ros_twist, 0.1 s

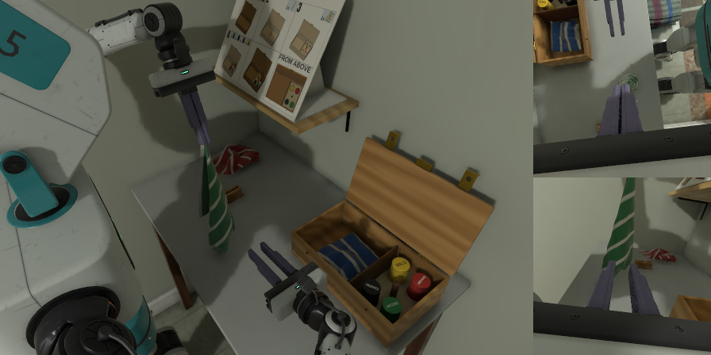R 401 -78 152, 0 99 -10, 100 1 0, 23. L 399 118 371, 1 -34 -94, -100 -1 0, 1. Base. Camera 143 -538 818, 41 65 -64, 82 -58 -5

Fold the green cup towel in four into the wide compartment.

right_twist: {linear: {x: 0.000, y: 0.000, z: 0.000}, angular: {x: 0.00, y: 0.00, z: 0.00}}
right_gripper: {position: 0.023}
left_twist: {linear: {x: 0.000, y: 0.000, z: 0.000}, angular: {x: 0.00, y: 0.00, z: 0.00}}
left_gripper: {position: 0.000}
cmd_vel: {linear: {x: 0.000, y: 0.000}, angular: {z: 0.00}}
